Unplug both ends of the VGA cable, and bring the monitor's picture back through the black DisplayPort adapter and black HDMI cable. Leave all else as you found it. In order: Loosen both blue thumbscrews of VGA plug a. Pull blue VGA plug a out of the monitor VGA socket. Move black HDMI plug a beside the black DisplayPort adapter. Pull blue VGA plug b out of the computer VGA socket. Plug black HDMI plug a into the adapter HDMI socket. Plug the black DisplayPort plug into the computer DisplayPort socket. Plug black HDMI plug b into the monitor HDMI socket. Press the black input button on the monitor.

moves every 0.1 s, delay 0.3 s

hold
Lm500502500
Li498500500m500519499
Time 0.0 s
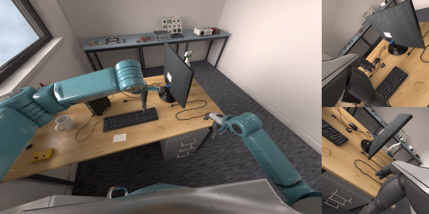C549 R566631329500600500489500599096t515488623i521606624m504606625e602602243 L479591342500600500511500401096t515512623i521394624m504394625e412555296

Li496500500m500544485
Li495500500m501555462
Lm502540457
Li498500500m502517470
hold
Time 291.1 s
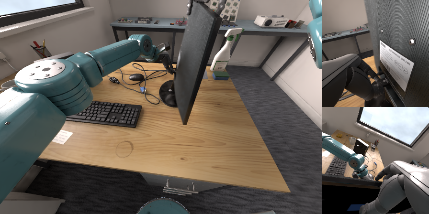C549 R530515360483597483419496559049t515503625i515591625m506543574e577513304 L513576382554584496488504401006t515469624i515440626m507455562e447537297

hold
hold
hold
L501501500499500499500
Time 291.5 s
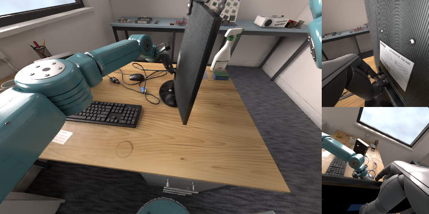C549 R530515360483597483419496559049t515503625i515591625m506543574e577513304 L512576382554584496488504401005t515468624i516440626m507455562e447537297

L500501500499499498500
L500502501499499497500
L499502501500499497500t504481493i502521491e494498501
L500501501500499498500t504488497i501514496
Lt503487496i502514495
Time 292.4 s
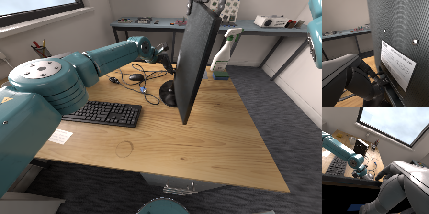C549 R530515360483597483419496559049t515503625i515591625m506543574e577513304 L512576382557582497490503401006t516469624i515439626m507455562e445537297

hold
Rm500499499
hold
hold
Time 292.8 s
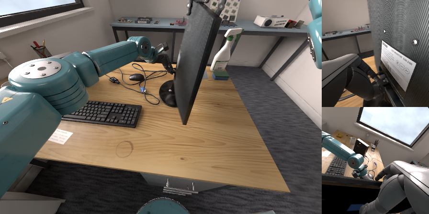C549 R530515360483597483419496559049t515503625i515591625m506543574e578514304 L512576382557582497490503401006t516469624i515439626m507455562e445537297

hold
hold
L500500501
L501500501
Rm501498500 L502501501
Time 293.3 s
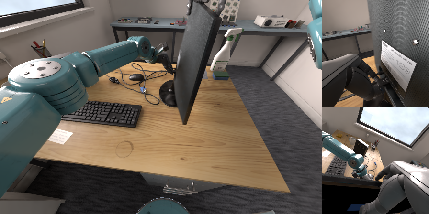C549 R530515360483597483419496559049t515503625i515591625m506544574e578514304 L512576382557582497490503401006t516469624i515439626m507455562e445537297

L503501501500499500500
L504501500500498500500
Lt503485495i503517494
Rm500499500 Lt503482495i503519493
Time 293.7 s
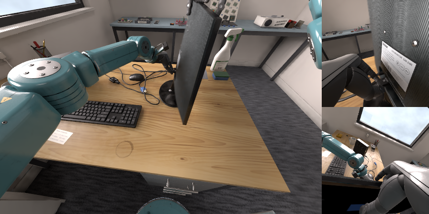C549 R530515360483597483419496559049t515503625i515591625m506544574e578514304 L512576382557582497490503401006t516469624i515439626m507455562e445537297

Lt504480493i504522491
Lt504477492i504524490
Rm499499500 Lt504475490i505526488
Lt504474490i502528487
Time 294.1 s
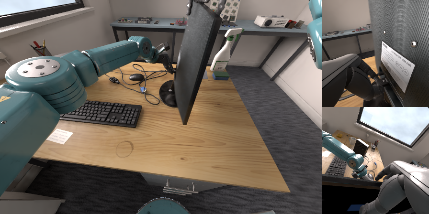C549 R530515360483597483419496559049t515503625i515591625m507543574e578514304 L513575382557582498492504400006t515468624i515439626m507455562e444536297

Lt507475490i498528486
Li503527488
Lt510476491i504524490
Lt510473489i505526488
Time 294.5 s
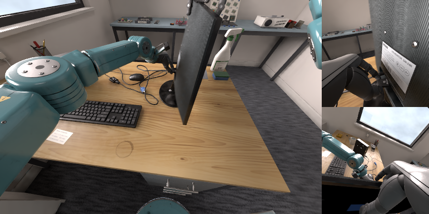C549 R530515360483597483419496559049t515503625i515591625m506543574e578514304 L513575382557582498492504400005t512468624i517440626m507455562e445536297

hold
hold
hold
hold
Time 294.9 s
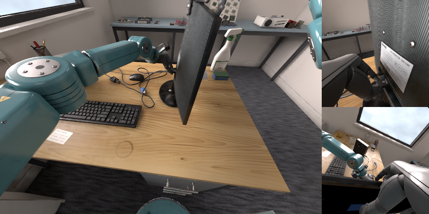C549 R530515360483597483419496559049t515503625i515591625m506543574e578514304 L513575382557582498491504400006t513468624i516440626m507455562e444536297

Rm501499500
hold
Lt510474490i504526489
R501517501m500499500 L501502502t510478492i503522491
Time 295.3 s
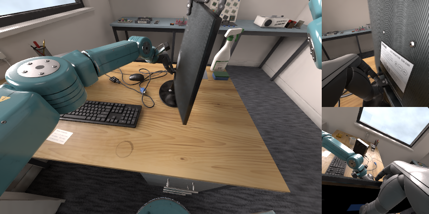C549 R530515360483597483419496559049t515503625i515591625m506543574e578514304 L513575382557582498491504400005t513468624i516440626m507455562e444536297

L500502502t510481494i502519493
L499502502t508483495i503517494
L498501502t504485495i502515495
L498501502i502514495
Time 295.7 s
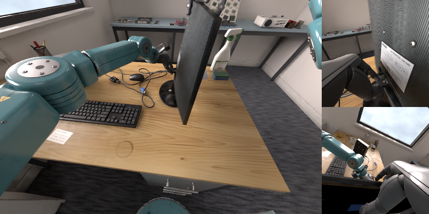C549 R530515360483597483419496559049t515503625i515591625m507543574e578514304 L513575382557582498491504400006t517469624i515440626m507455562e444536297

L498502502t502485495
Lt502486496
Lt501487497i502513496
Lt500492498i501509497
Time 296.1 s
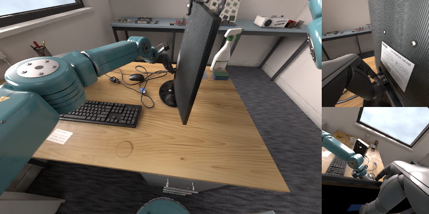C549 R530515360483597483419496558049t515503625i515591625m506543574e577514304 L512575382557582498491504400006t519469624i515440626m507455562e444536297

Lt498494499i501506498m500500501
Lm500500502
Rm499499500 Li501507498
Lm500500502
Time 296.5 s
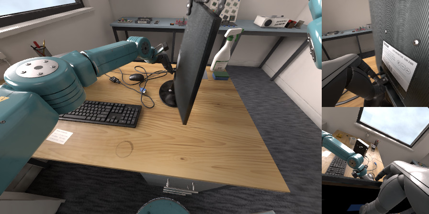C549 R530515360483597483419496559049t515503625i515591625m506543574e577514304 L512576382557582498491504400007t518469624i515439626m507455562e444536297

hold
hold
hold
hold
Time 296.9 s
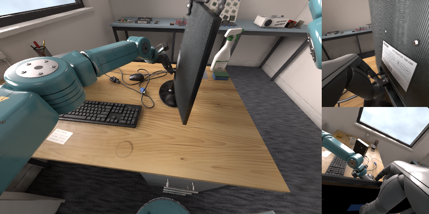C549 R530515360483597483419496559049t515503625i515591625m506543574e577514304 L512576382557582498491504400007t516470625i515439626m507455564e444536297

Rm501500501
hold
L501501501500500502500
L501501501500501505500
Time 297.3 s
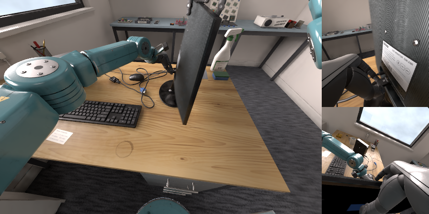C549 R530515360483597483419496559049t515503625i515591625m506543574e577514304 L512576382557582498491504400007t516470625i515439626m507455565e444536297

L500501501500502506500
L500502502500502506500
L501502502500501505500
Rm500499501 L502502501
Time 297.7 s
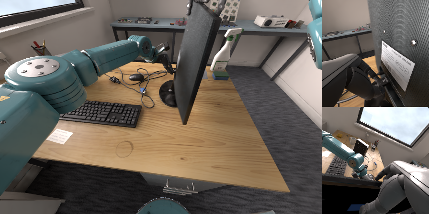C549 R530515360483597483419496559049t515503625i515591625m506544574e578514304 L512576382554584498490503401007t516470625i515439626m507455565e446536297

L501502501
hold
hold
hold
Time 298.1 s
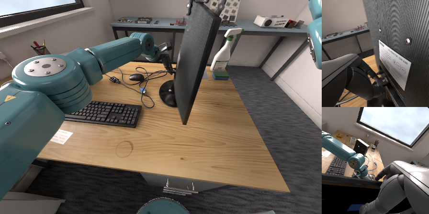C549 R530515360483597483419496558049t515503625i515591625m506544574e578514304 L512576382549587497488503401007t516470625i515439626m507455565e448535297

hold
hold
hold
hold
hold
Rm500499500
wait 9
L501501502
hold
L501502502
Rm500499501 L501502502
hold
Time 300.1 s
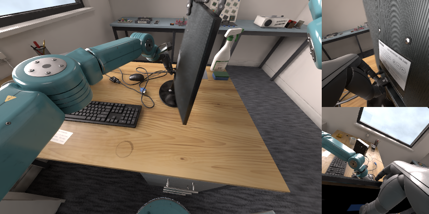C549 R530515360483597483419496559049t515503625i515591625m506543574e578514304 L512576382549587497489503401007t516470625i515439626m507455565e449535297

hold
hold
hold
hold
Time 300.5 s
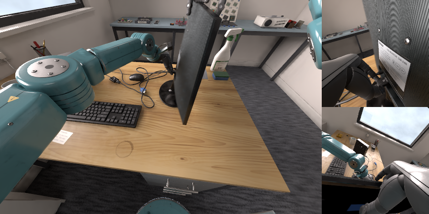C549 R530515360483597483419496559049t515503625i515591625m506543574e578514304 L512576382549587497489503401007t516470625i515439626m507455565e449536297

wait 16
Rm499499500
hold
hold
hold
hold
hold
hold
Rm501500501
hold
hold
hold
hold
hold
Rm500499501
hold
hold
hold
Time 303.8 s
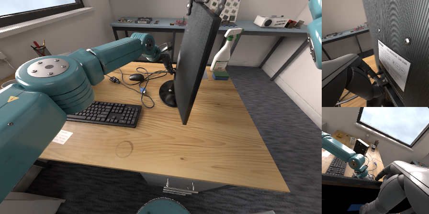C549 R530515360483597483419496559049t515503625i515591625m506543574e578514304 L512576382549587497489503401007t516470625i515439626m507455565e449536297

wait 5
L501501501
hold
L502501501
hold
hold
Rm501499501
hold
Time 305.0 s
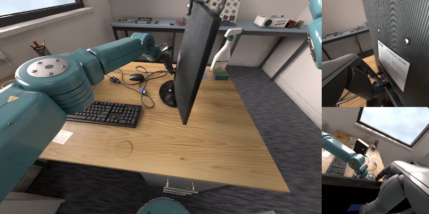C549 R530515360483597483419496559049t515503625i515591625m506543574e578514304 L513576382549587497489503401007t515470625i515439626m507455565e450536297

hold
hold
hold
Rm500499501
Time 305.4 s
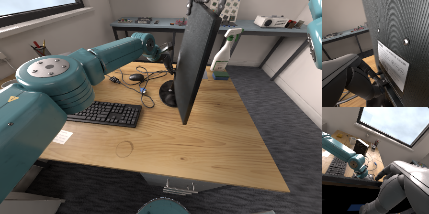C549 R530515360483597483419496558049t515503625i515591625m507543574e578514304 L513576382549587497489503401007t515470625i515439626m507455565e450535297

Lt500492498i501508498
Rm499500500 L502501502t501490497i502509498
L503501502t501492498i501508498m500500499
L503501501t501493498
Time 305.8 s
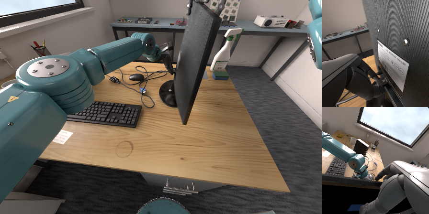C549 R530515360483597483419496558049t515503625i515591625m507543574e578514304 L513576382549587497489503401007t515470625i515439626m507455565e450535297

L503501500t502493498i501510497
L504501500t503491498i502511497
Lt503490497i502512496m500500499
Rm500499501 Lt503489497i502513496
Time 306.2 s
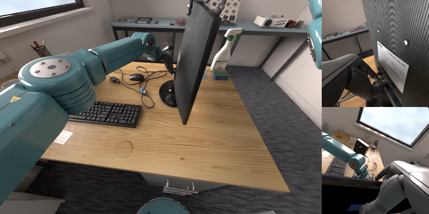C549 R530515360483597483419496559049t515503625i515591625m506543574e578514304 L513576382549587497489503401007t514469624i515438626m507455564e451536296

Lt503488496i502515495
hold
Li502514496
Lt504483495i503518494
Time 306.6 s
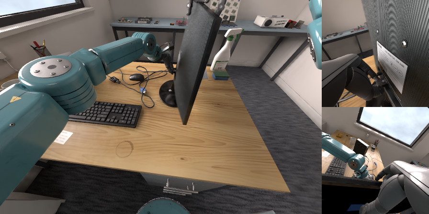C549 R530515360483597483419496559049t515503625i515591625m506543574e578514304 L513576382549587497489503401006t514468624i515439626m507455563e451536296

Lt505471488i506531486m500500501
L504502500501500499500t508459478i510542474
Rm501500501 L505502500501499499500t508459477i510543473e495503501
L505501499501499500500t508459477m500500499e496503501
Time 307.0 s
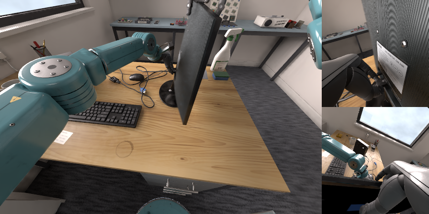C549 R530515360483597483419496559049t515503625i515591625m506543574e578514304 L513576382549587497489503401005t514468624i515439626m507455563e451536296

L506501499501499500500
L507501499501498500500t509460478
L507502499501498500500
Rm500500502 L507502498501499499500
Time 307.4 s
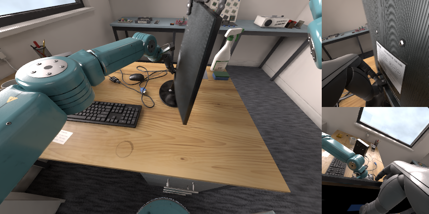C549 R530515359483597483419496559049t515503625i515591625m507543574e578514304 L514576382549587500491505401004t513466623i515439626m507455563e449536297

L507502498
Rm499500502
hold
hold
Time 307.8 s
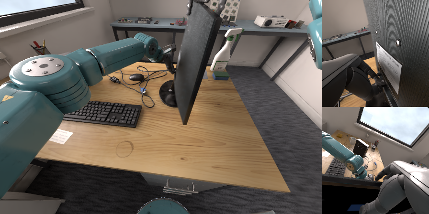C549 R530515359483597483419496558049t515503625i515591625m507543574e578514304 L514576382549587503493507400004t512466623i515438626m507455563e447535297

L507501498499500500500
L508501497498499500500
L508502497497499500500
L508502497t512461478
L509501497498500500500
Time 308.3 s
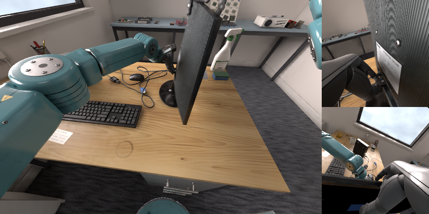C549 R530515360483597483419496559049t515503625i515591625m506543574e578514304 L514576382549587503494506400004t512466623i515438626m507455563e447535297

L509501497
hold
L508502497499501499500
hold
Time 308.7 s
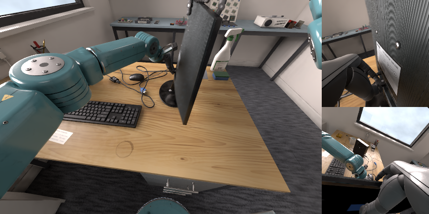C549 R530515360483597483419496559049t515503625i515591625m506543574e578514304 L514575381548588501496504400003t513465623i515438626m507455563e449534297

hold
L510502497
Rm501501502 L511502496500501497500e499506501
L512502495e497508501
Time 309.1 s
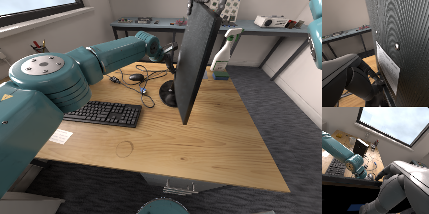C549 R530515360483597483419496559049t515503625i515591625m506543574e578514304 L514576381549587501497503400003t513465623i515438626m507455563e448534297

L512502495500502496500
L513503495t511463479i511546472
L514502495500502497500t507462479i510546472
L514502495
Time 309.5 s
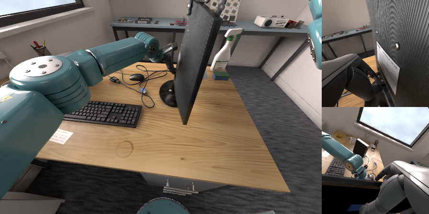C549 R530515359483597483419496559049t515503625i515591625m507543574e578514304 L515575381550586502497504400003t513464622i515437626m507455563e446536297

Rm499501502
hold
hold
R501518501m500500502
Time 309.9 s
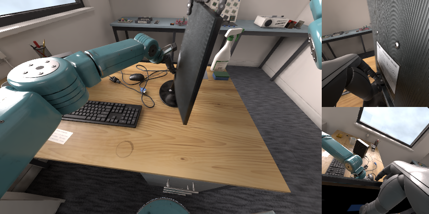C549 R530515359483597483419496559049t515503625i515591625m507543574e578514304 L515575380553585502497504400002t511462622i515435627m507455563e445537297

L512502495
L512502494499502498500
L513502494
L513502493
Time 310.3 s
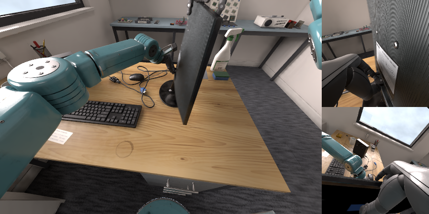C549 R530515359483597483419496559049t515503625i515591625m506544574e578514304 L515576380553585502498504400001t510461621i515434627m507455563e445537297

L513502492
L513502493500503498500
Rm500500503 L512502494t510468482
hold
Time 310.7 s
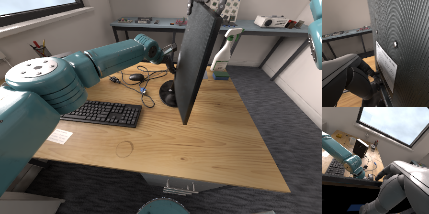C549 R530515359483597483419496559049t515503625i515591625m506543574e578514304 L516576379554584502498504400000t510459621i514432627m507455563e444536297

hold
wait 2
L509502497t508474486i509547476
L507502499499504500500t507478490i508543481
L505501501499505500500t507481492i508540484
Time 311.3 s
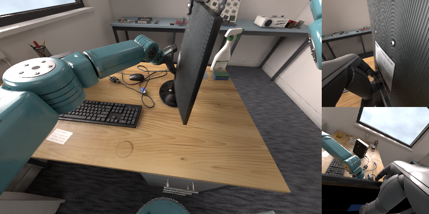C549 R530515359483597483419496559049t515503625i515591625m506543574e578514304 L516576379554584503498505400000t511458621i514431627m507455563e443537297

L504501503499505501500t506482492i506536486
L503502503499504501500t505482492i506533487
L503502503499504501500t505482492i505529489
L503501503500504501500t504482493i504527490
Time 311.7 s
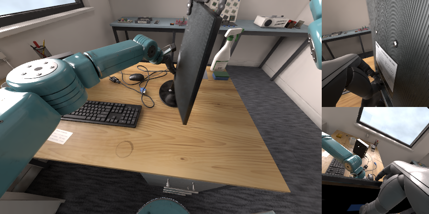C549 R530515359483597483419496559049t515503625i515591625m506543574e578514304 L515575380554584501495504400002t512462623i515434627m507455563e445538297

Rm499500502 L503501503500503501500i503525491
Lt503481493i503524491
Rm500500501 Lt503481493i504523492
Li504522492
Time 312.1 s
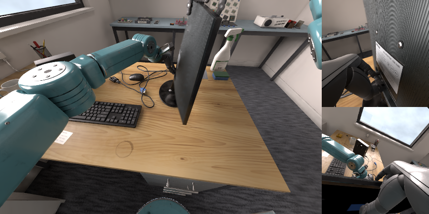C549 R530515359483597483419496559049t515503625i515591625m506544575e578514304 L515576381552585498490504401004t513466623i515437626m507455563e449538297

hold
L501502501
Rm500499502 L499502502
L496502502
hold
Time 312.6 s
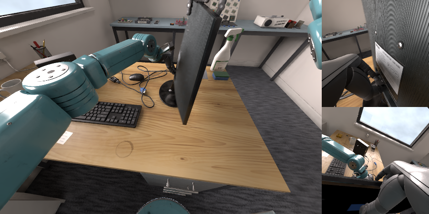C549 R530515359483597483419496559049t515503625i515591625m506544574e578514304 L515576381552585497489503401004t513466623i515437626m507455563e449539297

Lt502481493i503520493
Rm500499501 Lt501479492i503522492
hold
Lt501484494i503517495
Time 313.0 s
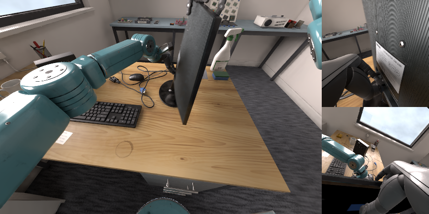C549 R530515359483597483419496558049t515503625i515591625m506544574e578514304 L514576381552585497489504401004t514466623i515437626m507455563e448539297

Lt500495499i501506499
L498501502t500501500i500499500
Rm501499501 Lt500501500
Lt500502500i500499500
Lt500502500i500498500
L500502502t500506500i500494499m500500502
Rm500499501 Li500496499m500503504
Lt501504501i500497499m500502507
